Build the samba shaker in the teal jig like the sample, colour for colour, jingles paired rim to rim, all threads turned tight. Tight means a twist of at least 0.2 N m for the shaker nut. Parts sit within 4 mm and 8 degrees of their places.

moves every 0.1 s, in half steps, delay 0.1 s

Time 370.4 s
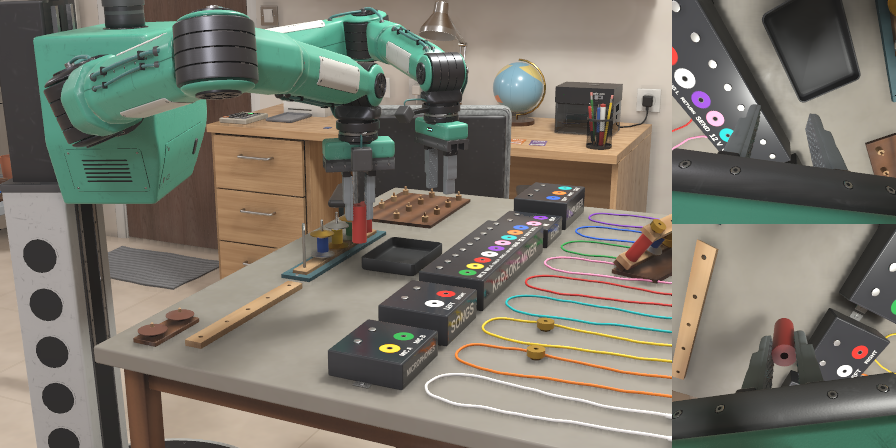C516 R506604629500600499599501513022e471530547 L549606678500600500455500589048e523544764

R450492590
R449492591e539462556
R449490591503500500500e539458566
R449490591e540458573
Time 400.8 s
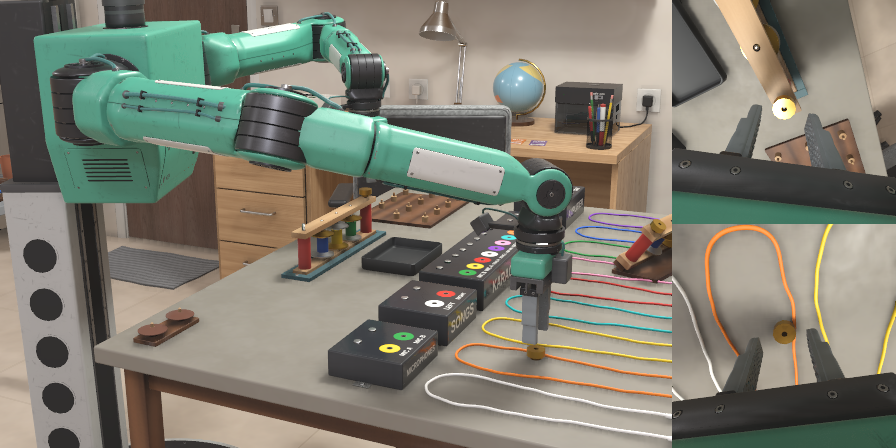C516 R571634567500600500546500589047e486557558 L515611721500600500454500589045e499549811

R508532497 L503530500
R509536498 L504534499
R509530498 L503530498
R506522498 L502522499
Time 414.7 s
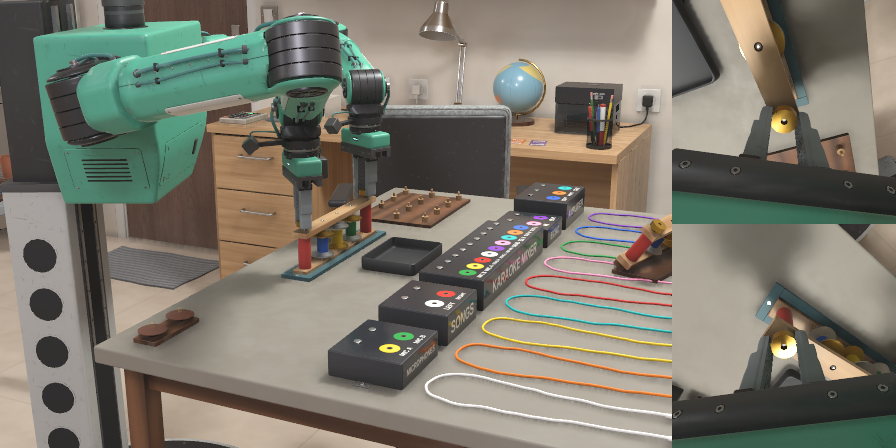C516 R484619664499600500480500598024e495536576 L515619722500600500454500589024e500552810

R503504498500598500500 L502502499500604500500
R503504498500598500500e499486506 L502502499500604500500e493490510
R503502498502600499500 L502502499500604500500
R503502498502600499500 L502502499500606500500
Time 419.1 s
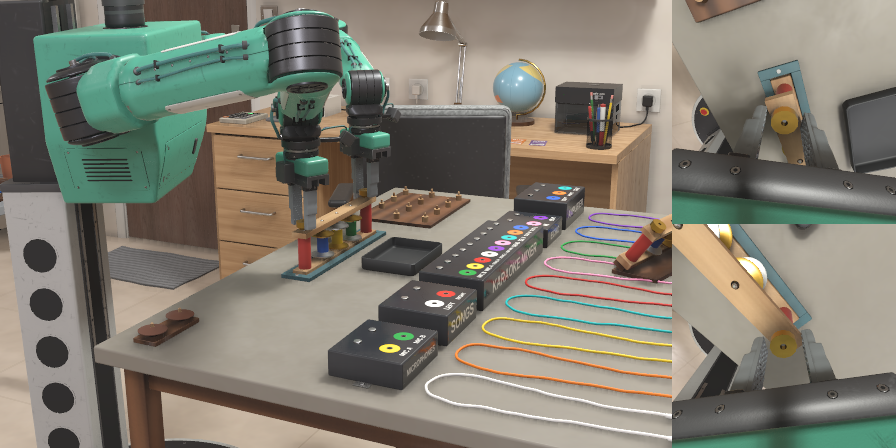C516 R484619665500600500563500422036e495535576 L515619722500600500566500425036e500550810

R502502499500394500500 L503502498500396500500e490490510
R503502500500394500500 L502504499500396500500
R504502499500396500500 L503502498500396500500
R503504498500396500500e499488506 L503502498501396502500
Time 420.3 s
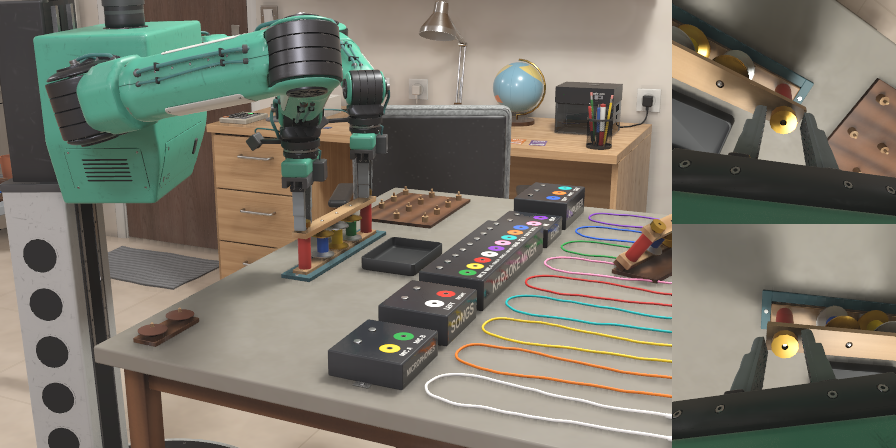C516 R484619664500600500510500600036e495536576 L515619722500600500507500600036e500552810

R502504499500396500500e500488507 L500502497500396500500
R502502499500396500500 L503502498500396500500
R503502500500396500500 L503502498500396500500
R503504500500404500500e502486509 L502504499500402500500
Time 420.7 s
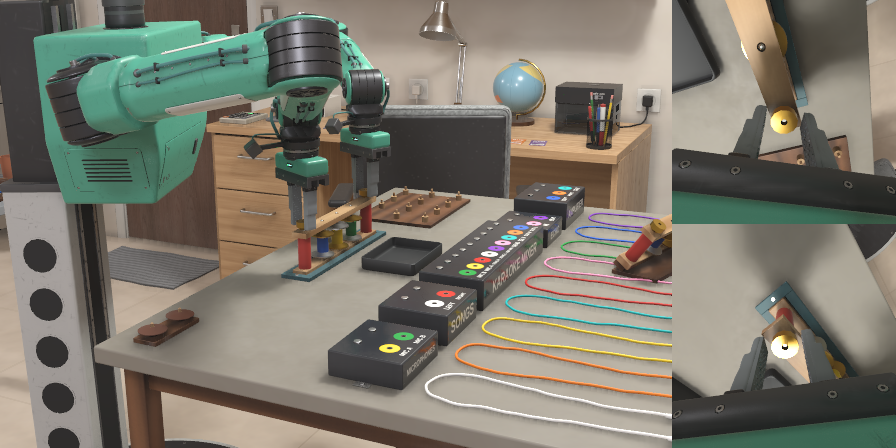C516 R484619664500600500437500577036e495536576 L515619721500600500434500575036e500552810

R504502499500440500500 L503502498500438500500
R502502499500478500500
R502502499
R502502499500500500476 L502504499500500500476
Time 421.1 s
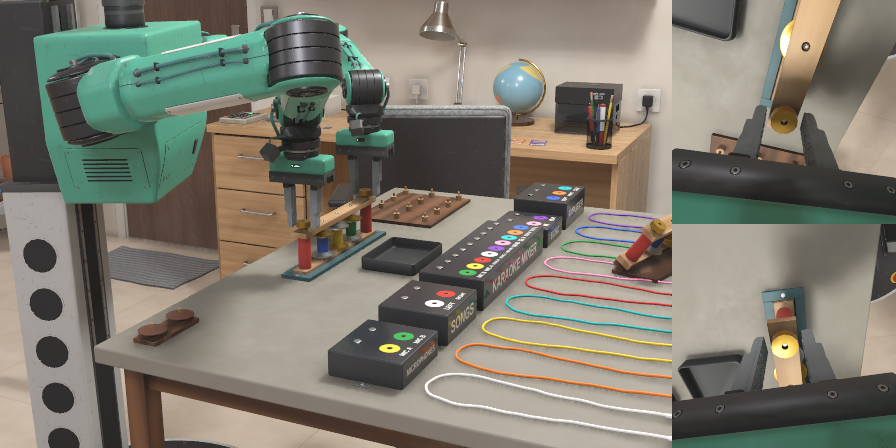C516 R484619664500600500409500540036e495536576 L515619722500600499407500537036e500553811

hold
hold
L503502498
R504502499501508502500 L503502498501508502500
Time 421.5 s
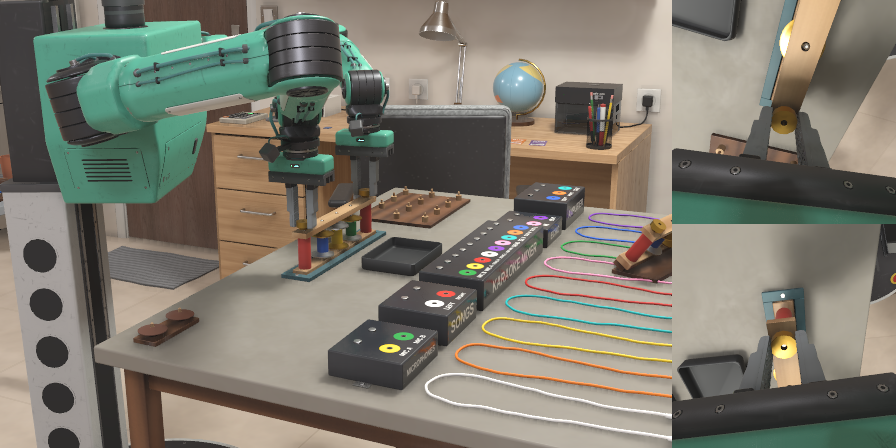C516 R484619664500600500408500540024e495536576 L515619722500600499407501537024e500553811

R504502499501544502500 L503502498501544502500
R503504500500582500500 L503502498500582500500e490486513
R503504500500600500500 L502502499500600500500
R504504499500604500500e500484507 L502502499500604500500
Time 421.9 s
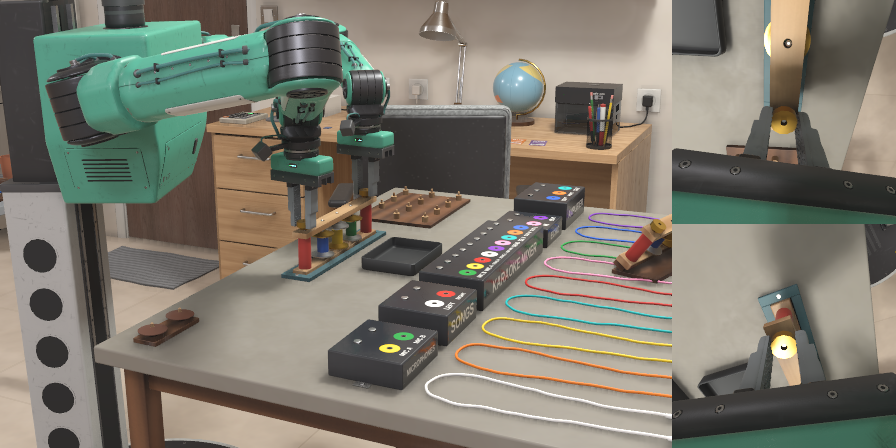C516 R484619664500600500426500567024e495536576 L515619722500600500423500564024e500552811

R503504498501604502500 L503502498500604500500
R503504498500604500500 L503502498500604500500e492486506
R503502498500604500500 L503502498500606500500
R503502498502604499500e499480508 L503502498500606500500
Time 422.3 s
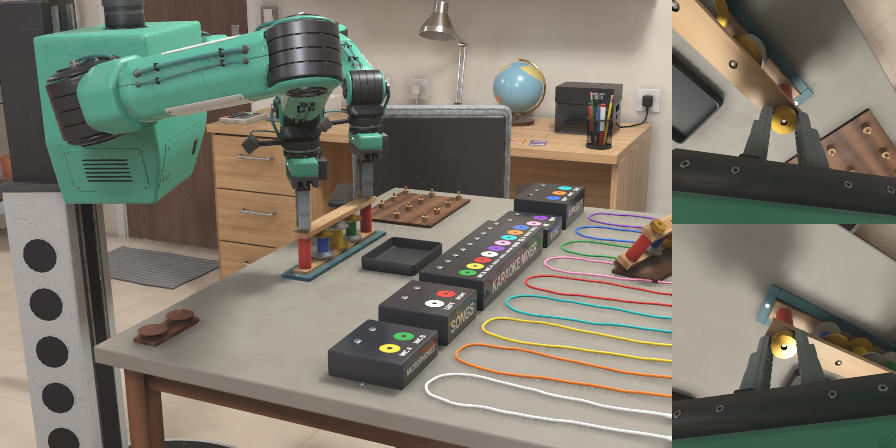C516 R484619665499600500494500600024e495536576 L515619722500600500491500600024e500552810

R503502498500604500500 L502502499500604500500
R503504498500604500500 L502502499499604498500e489490508
R503504498500604500500 L503502498499604498500
R503504498500604500500e500482507 L503502498500604500500
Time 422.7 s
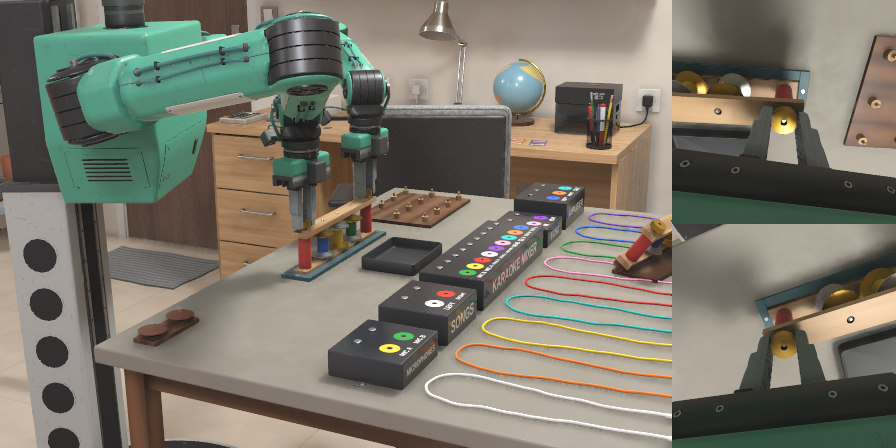C516 R484619665499600500566501575024e495535577 L515619722500600500564500576024e500551810

R503502498502604499500 L503502498500604500500
R502502496502604499500 L503502498500604500500e490486513
R502502496500606500500 L502502499500604500500
R502502496500606500500e499482506 L502502499500604500500
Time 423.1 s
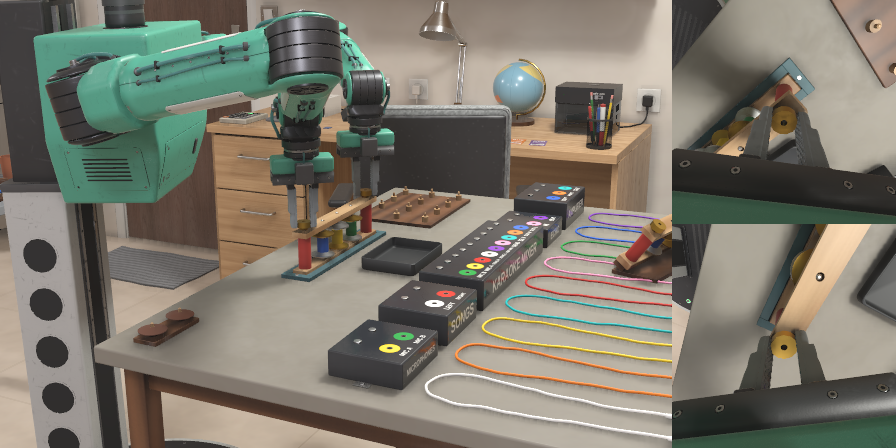C516 R484619665500600500600500506024e495535576 L515619722500600499600500509024e500551810

R502504496500604500500 L503502498500604500500
R502504496500604500500 L503502498500604500500e492488509
R502502496500604500500 L503502498499606498500
R502502496500604500500e500482513 L503502498499606498500
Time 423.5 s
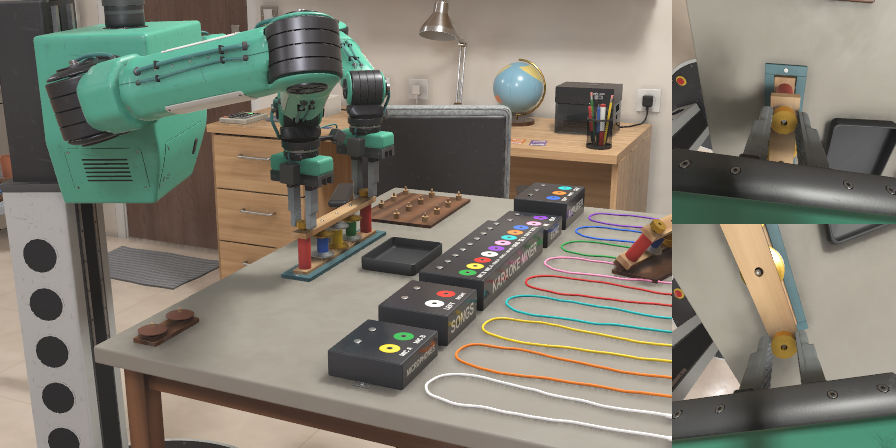C516 R484619665500600500575500433024e495535576 L515619722499600500577500436024e500551810

R503502498501604502500 L504502499500604500500
R503502498501604502500 L504502499500604500500e490486510
R502504499501604502500 L503502498499604498500
R502504499500604500500e500482507 L502502499499604498500
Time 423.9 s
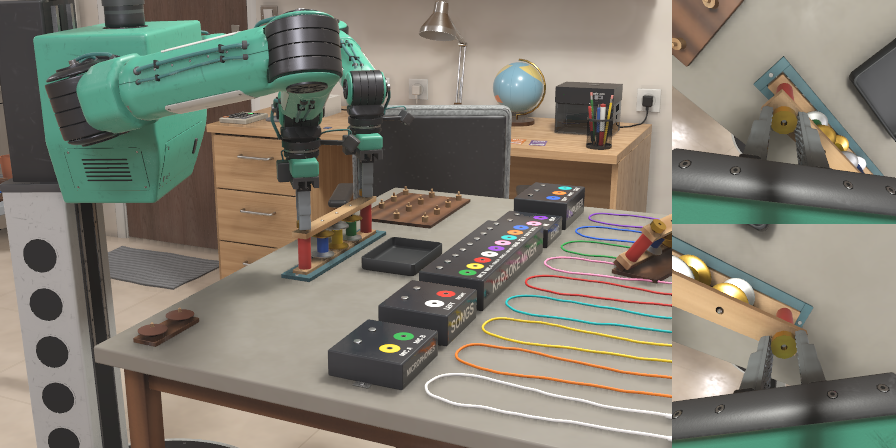C516 R484620664500600500506500400024e495534577 L515619721499600500508500400024e501550810

R502502499500604500500 L502502499499604498500
R502502499501604502500e499482508 L502502499500604500500e488488511
R502502499501604502500 L503502498500604500500
R502502499500596500500 L503502498500598500500
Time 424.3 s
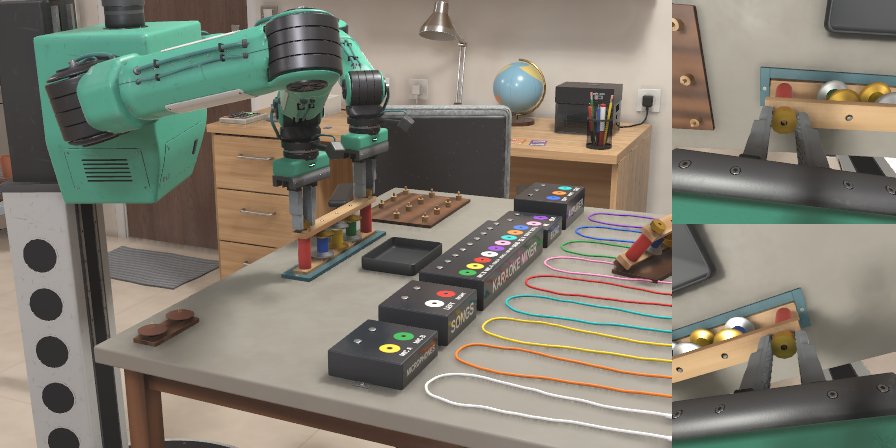C516 R484620664500600500434500425024e495534577 L515619722500600500436500423024e500550810

R502502499500560500500 L503502498500562500500
R503502500501522502500
hold
hold
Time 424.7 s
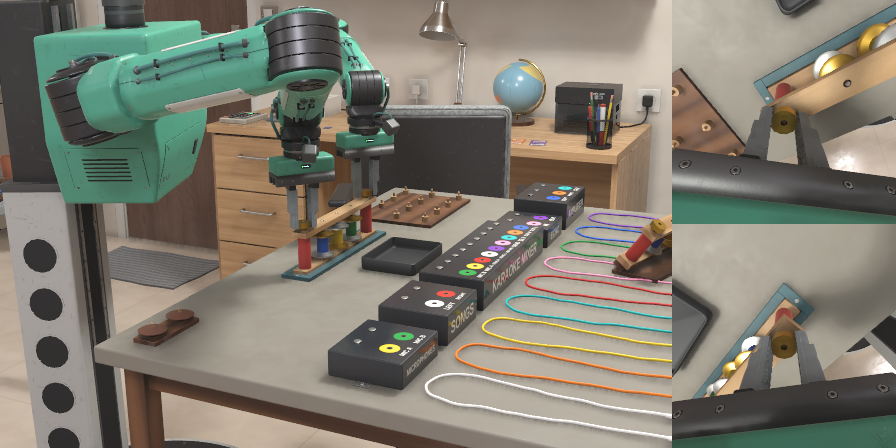C516 R484620664500600500407500463024e495534577 L515619722500600500408500461024e500550810

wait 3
L500500497
hold
hold
R503502500500500500512 L502502496500500500512
hold
hold
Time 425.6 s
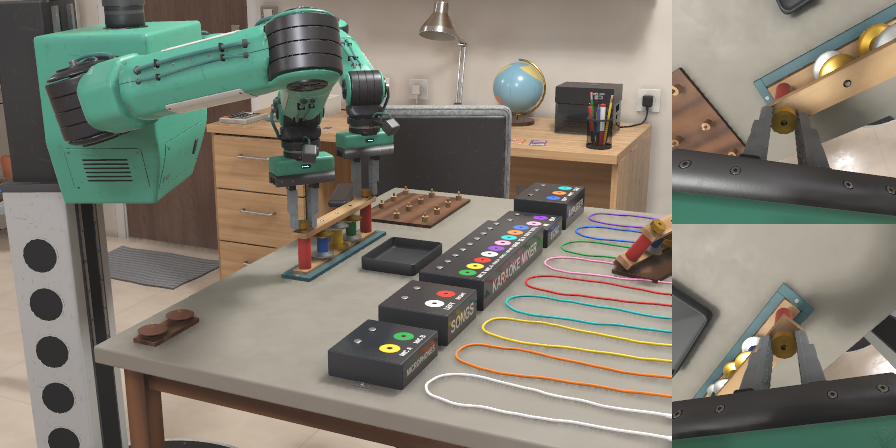C516 R484620664500600500407500463025e495534577 L515619722500600500408500460025e500550810

R503504498
R503504498501494502500 L503502498500494500500
R502502499500456500500e500484507 L503502498500458500500e488488511
R502502499500418500500 L502502499500418500500
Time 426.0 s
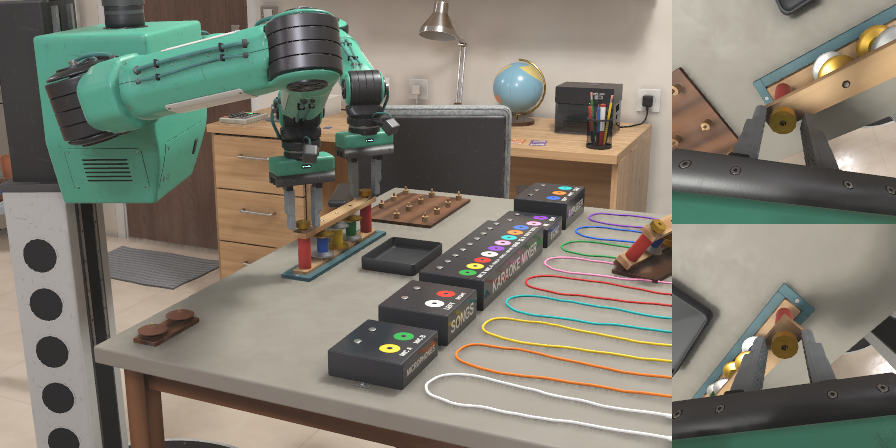C516 R484620664499600500408500461036e495534577 L515619721500600500409500459036e500550810

R502502499500400500500e500486507 L502502499500400500500
R504502499500396500500 L503502498500396500500
R504502499500396500500 L503502498500394500500e490492510
R502504499500396500500 L503504498501396502500
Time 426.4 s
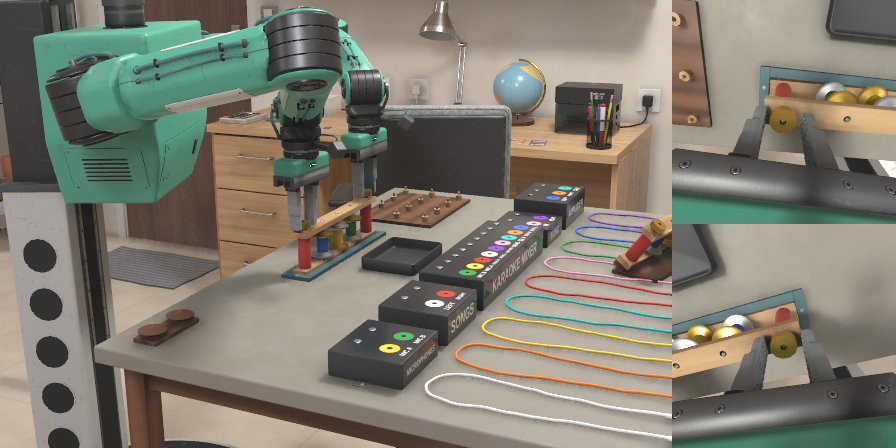C516 R484619664500600500454500411036e495534577 L515619721500600500456500410036e500550810

R502502499500396500500e500486507 L503504498501396502500
R502502499500396500500 L502502499500396500500
R503502500500396500500e500486507 L502502499500396500500e491490512
R502502499500396500500 L503502498500396500500
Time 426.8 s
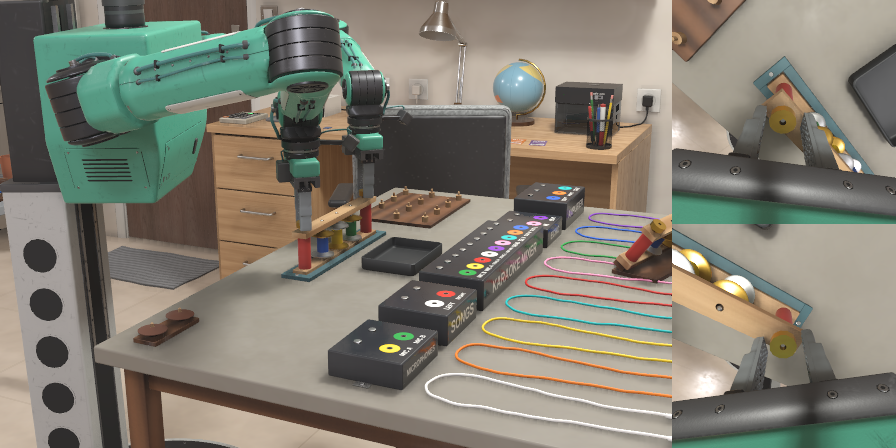C516 R484620664500600500530500405036e495534577 L515619721500600500532500405036e500551810

R503504498500396500500e500486507 L503502498500396500500
R503504498501396502500 L502504499501396502500
R504502499501396502500 L503502498501396502500
R503502500500396500500e500486507 L503502498500396500500e493490510
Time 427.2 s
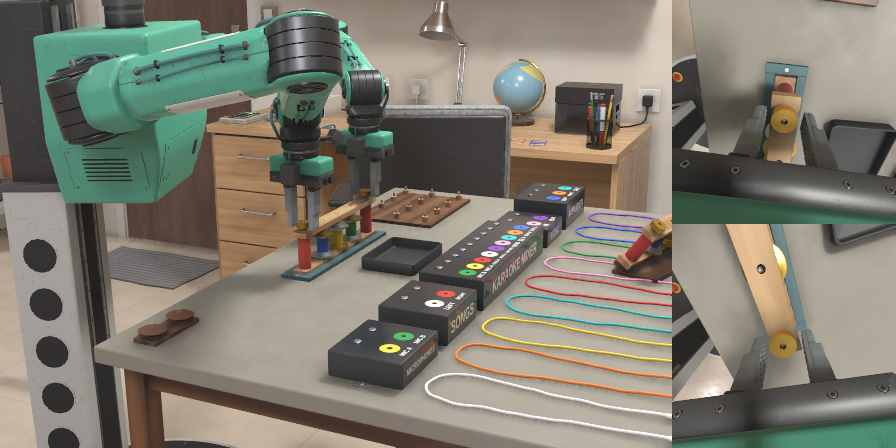C516 R484620664500600500588500453036e495535576 L515619721500600500590500456036e500551810

R502502499500394500500 L503502498500396500500
R502502499500394500500 L502502499500396500500
R502502499500396500500e500486507 L502502499500396500500
R502504499500396500500 L503502498500396500500e490492510
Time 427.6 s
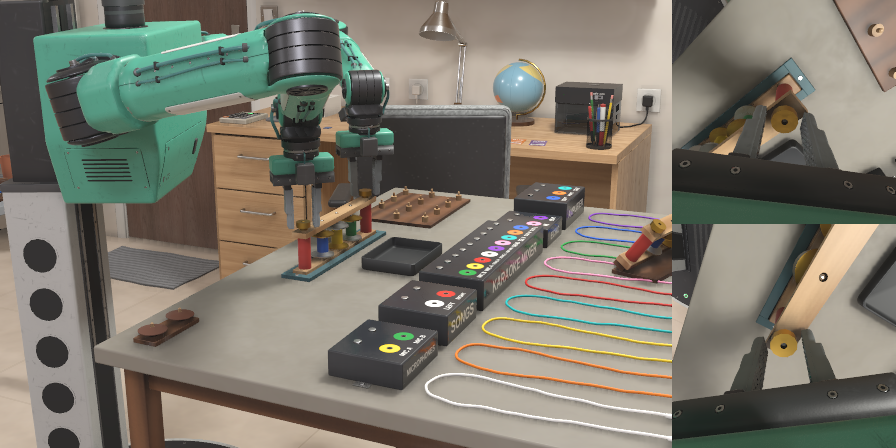C516 R484619664500600500595500530036e495535576 L515619721500600499595500532036e500551810

R504504499500396500500 L503504498501396502500
R504502499500396500500 L503504498501396502500
R503502498500396500500e500486507 L503502498500396500500e487494510
R502502499500396500500 L502502499500396500500
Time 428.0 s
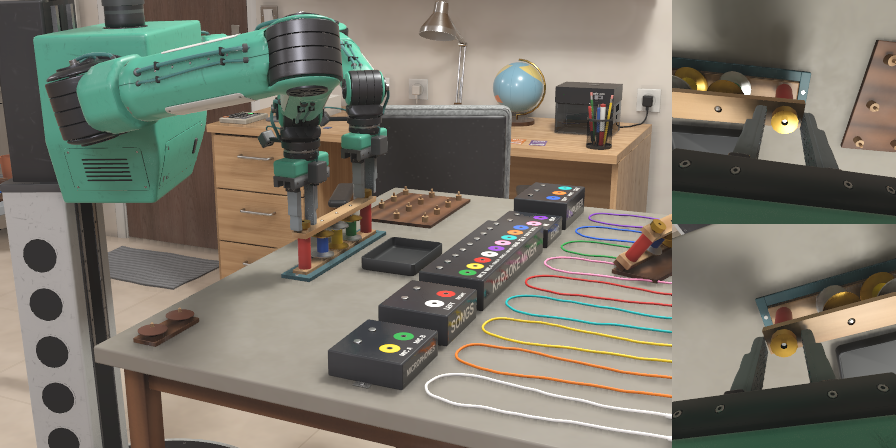C516 R484620664500600500546500589036e495536576 L515619721500600500544500590036e500552810

R502502499500396500500 L502502499500396500500
R503504500500396500500e502488509 L503504498500396500500e490492510
R503504500500396500500 L503502498500396500500
R502502499500396500500 L503502498500396500500
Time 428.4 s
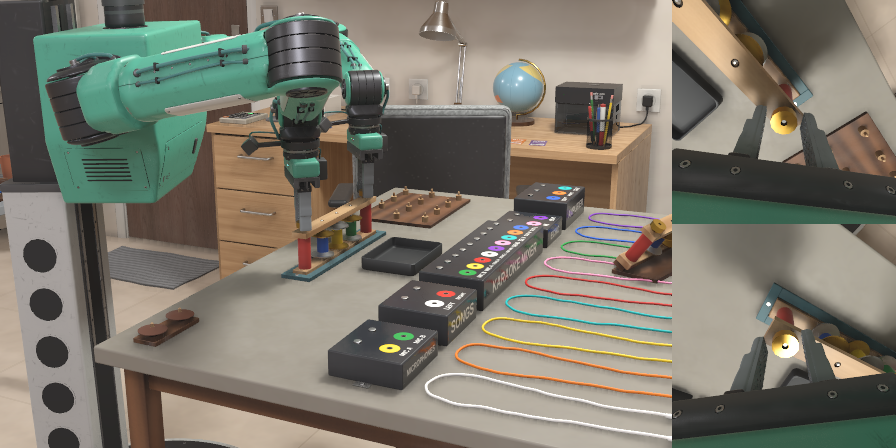C516 R484620664500600500470500595036e495536576 L515619721500600500468500595036e500552810

R502502499498396501500e502486509 L502504499500394500500e490494510
R503502500500404500500 L503502498500402500500
R503502500500440500500 L503500498500440500500
R503502498500478500500
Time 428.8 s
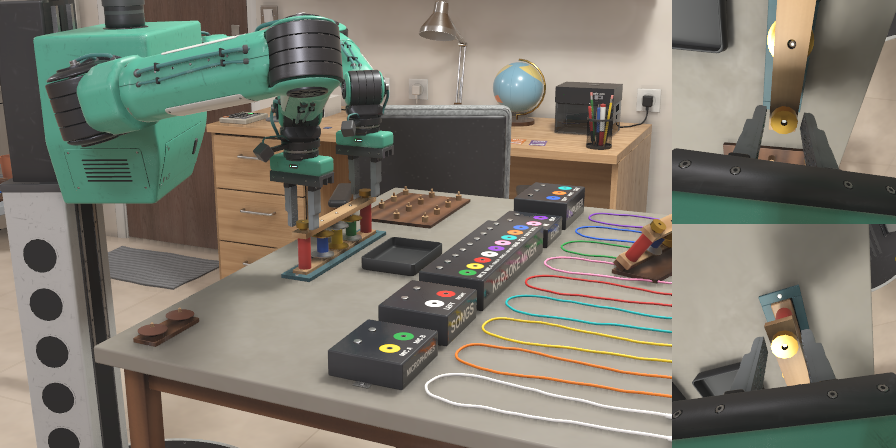C516 R484620665500600500412500548036e495536576 L515619721501600500411501546036e500552810

L502502499500496500500
R502504499500500500476 L502504499500500500476
hold
R503502500
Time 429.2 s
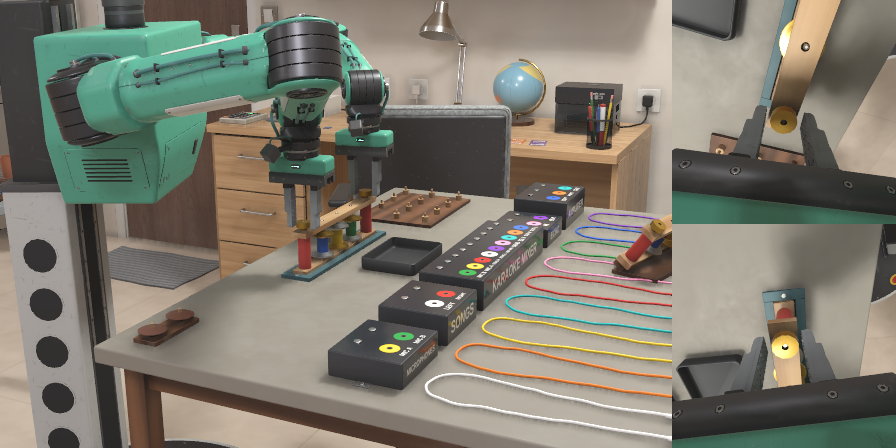C516 R484620664500600500408500539036e495536576 L515619722501600500407501537036e500552811

hold
R504502499500508500500 L502502496501506502500
R504502499500544500500e502482509 L502502496501544502500
R504502499500582500500 L502502496498584501500
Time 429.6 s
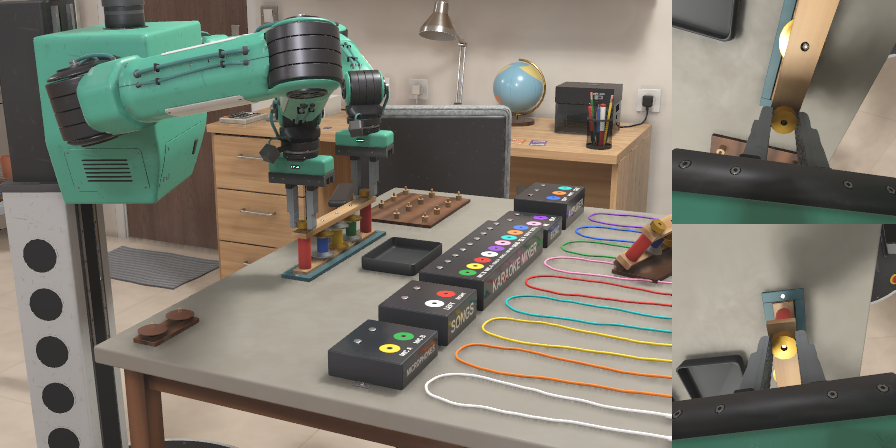C516 R484620664500600500409500541024e495536576 L515619722501600500408500539024e500552810

R504502499500602500500e501486512 L500502497498602501500
R504502499500606500500 L500502497500604500500
R504502499500606500500e500484510 L502502496500604500500e494486509
R504502499500606500500 L502502496500604500500
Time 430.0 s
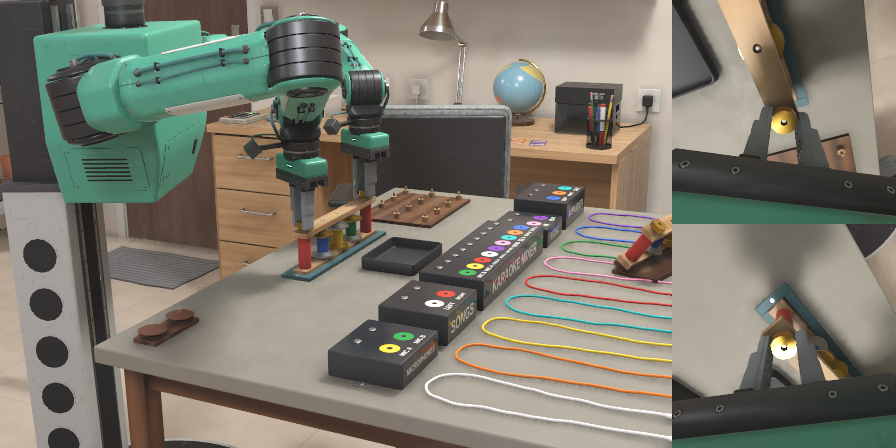C516 R483620664499600500456500590024e495536576 L515619722500600500454500589024e500553810

R504502499502606499500e500484510 L502502496500606500500
R504502499502606499500 L500502497500606500500
R504502499500604500500e500482507 L502502496500604500500
R505502496500604500500 L502502496500604500500e492488509
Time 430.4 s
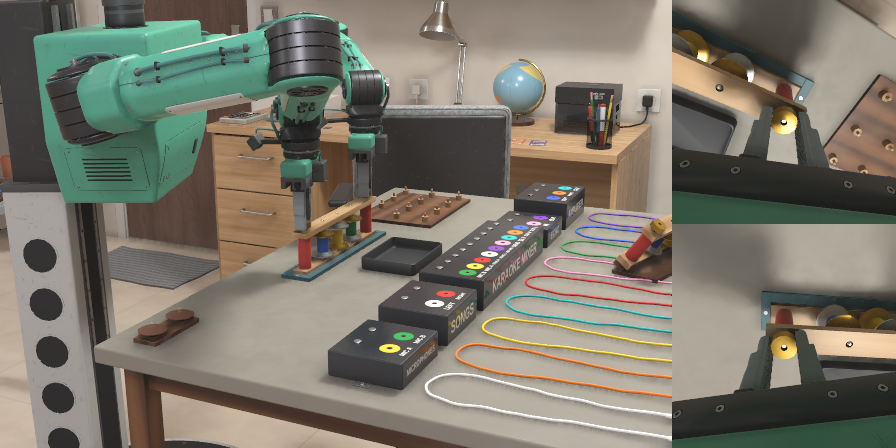C516 R483620665499600500532500595024e495536576 L515619722500600500531500595024e500552810

R503502498502606499500 L502502496500606500500
R503502498502606499500 L500502497500606500500
R503502498500606500500e499484508 L502502499500604500500e490488510
R503502498500604500500 L503502498500604500500
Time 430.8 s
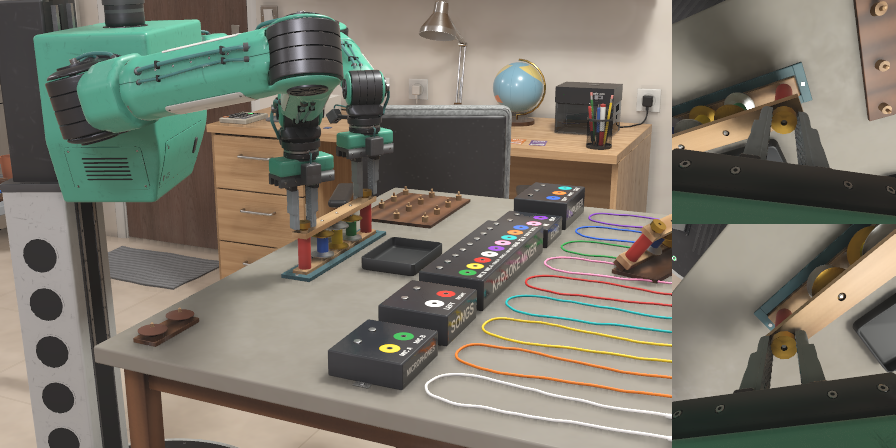C516 R484620665499600500590501544024e495536576 L515619721500600499589500545024e500552810

R503502498500604500500 L503502498502604499500
R503502498500604500500 L503502498502604499500e491488512
R503502498500604500500 L502502496500604500500
R502502496500604500500e499480508 L502502496500604500500
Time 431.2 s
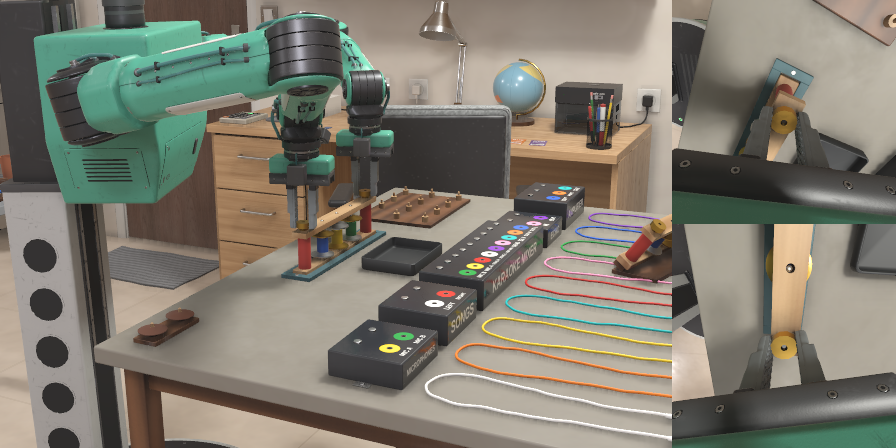C516 R484620665499600500595501467024e495535576 L515619722500600500595500469024e500551810

R503502498500606500500 L500502497500604500500
R502502496500606500500 L500502497500606500500e490486513
R503502498500604500500 L503502498500606500500
R502502499500604500500 L503502498500604500500
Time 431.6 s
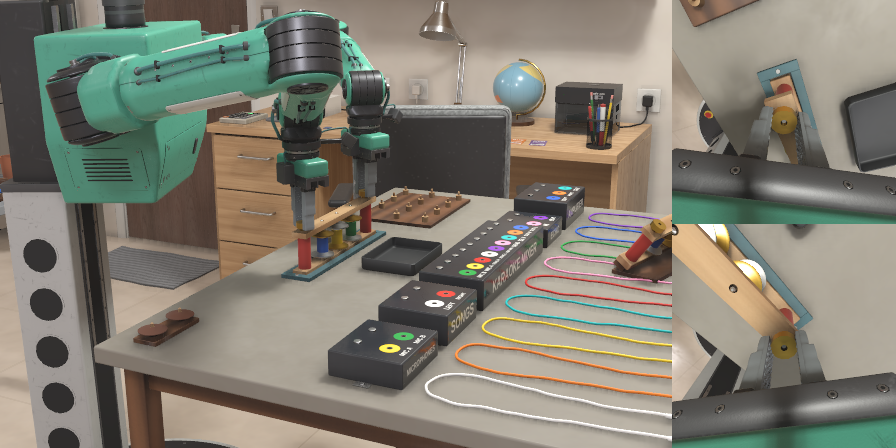C516 R484620665499600500543500410024e495535576 L515619722500600500546500411024e500550810

R502502499500604500500e500482510 L502502499500604500500e488490511
R502502499500604500500 L500502497500604500500
R502502499500604500500 L503502498500604500500
R502502499500604500500e500484510 L503502498500604500500e493490510
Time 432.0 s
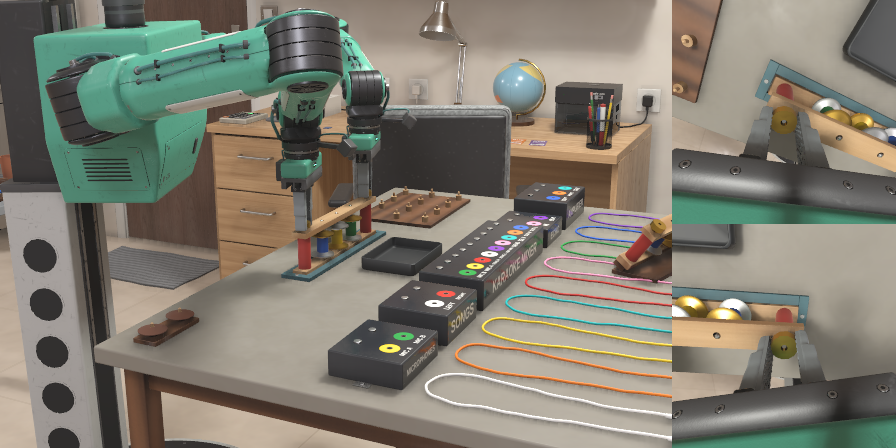C516 R484620664500600500467500406024e495534577 L515619721500600500469500405024e500550810

R502502499500604500500 L503502498500604500500
R503502500500598500500e500480507 L502502499500598500500
R504502499500562500500 L502502499500562500500
hold
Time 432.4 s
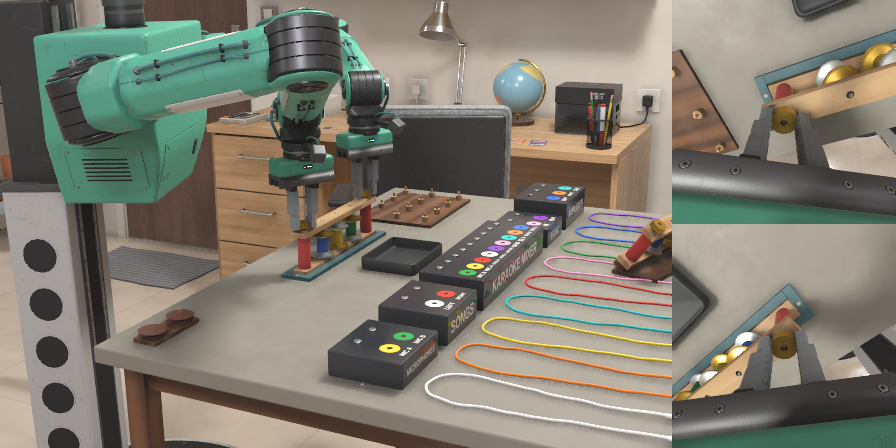C516 R484620664500600500411500455024e495534577 L515619721501600500412500453024e500550810

hold
hold
R503502500500500500512 L502502496500500500512
hold
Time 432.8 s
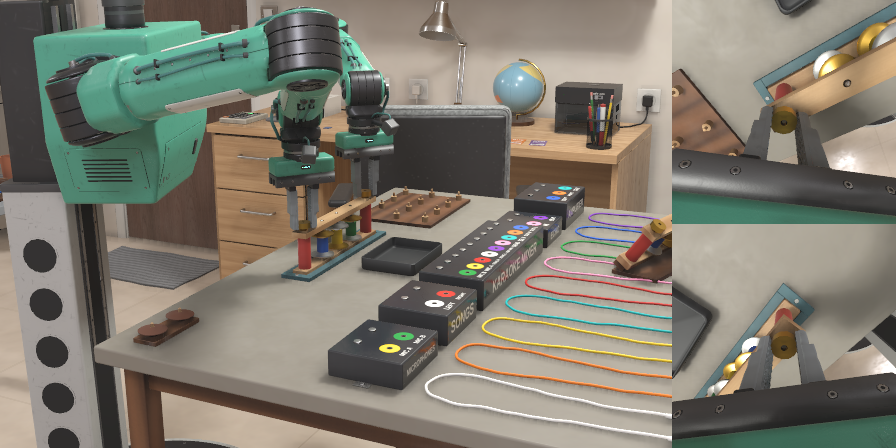C516 R484620664500600500407500464024e495534577 L515619722500600500408500461024e500550810

hold
hold
R503502498500476500500 L503502498500480500500
R503502498500434500500 L504502499500444500500e490488510
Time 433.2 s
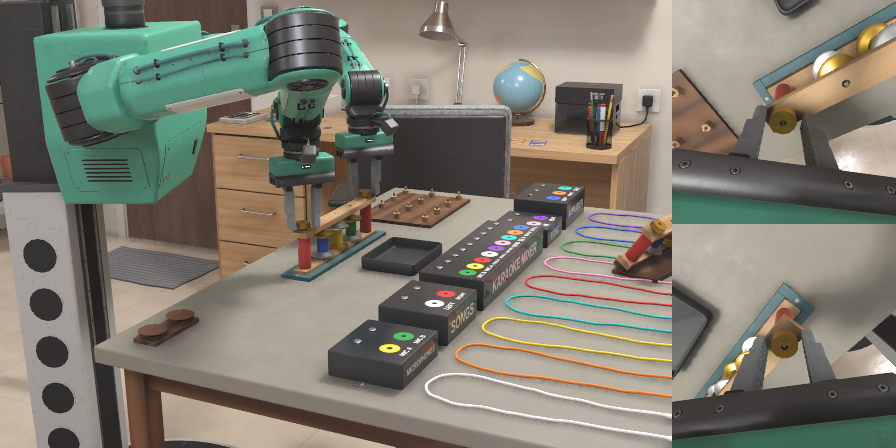C516 R484620665500600500408500462036e495534577 L515619721501600500408500460036e500550810

R502502499501406502500 L503504500501420502500
R502504499501398502500 L502504499500412500500
R502504499500396500500e500486510 L502502496500410500500
R503502500500396500500 L503502498500410500500e490490510
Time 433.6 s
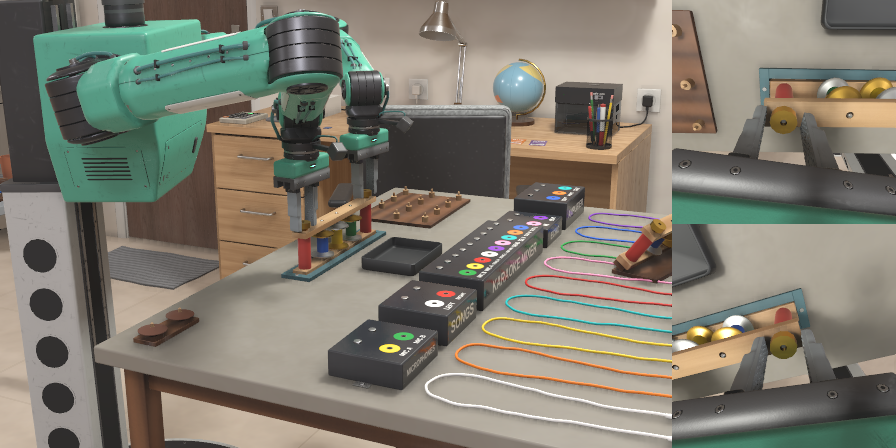C516 R484620664499600500453500412036e495535576 L515619721500600500446500416036e500550810

R503502500500396500500 L503502498500412500500
R503502498502396499500 L502502499500412500500
R503502498502396499500e499486508 L503502498500410500500
R502502499500396500500 L503502498501410502500
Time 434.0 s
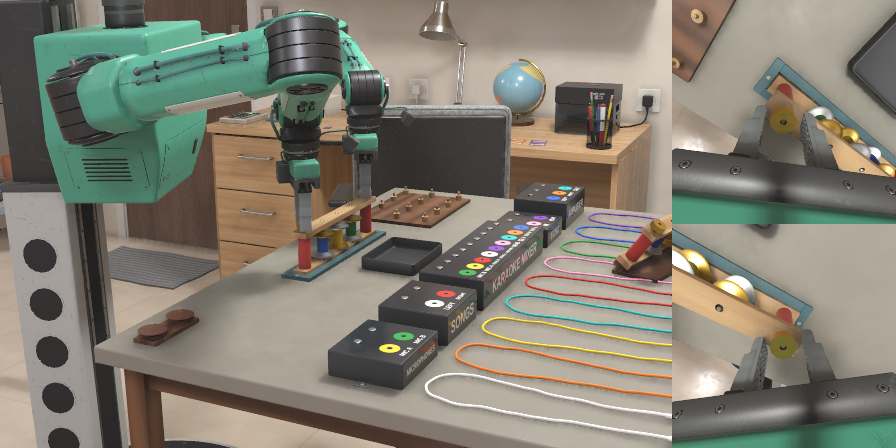C516 R484620664500600500538500408036e495535576 L515619721501600500519500402036e500550810

R503502500500396500500 L502502499501412502500e492490509
R504502499500396500500 L502504499500412500500
R503502498500396500500 L503502498500410500500
R502504499500396500500e500488507 L503502498500410500500e490494510
